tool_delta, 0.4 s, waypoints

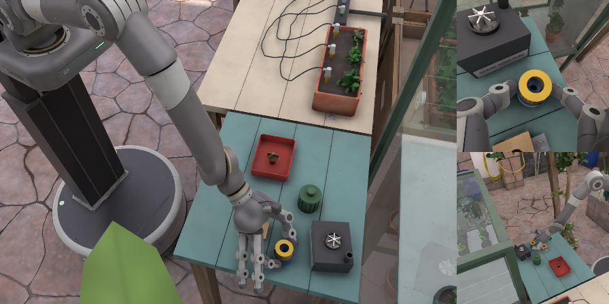R 93 920 378, 55 69 -47, -62 -5 -79, 49, tips 0 -37 176, 30 124 157, 0 35 178, -30 124 157. Camera 947, -4 80 60, 100 5 0

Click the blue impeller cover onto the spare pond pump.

R503500497500500500480t500533487i500488510m500450477r500488510
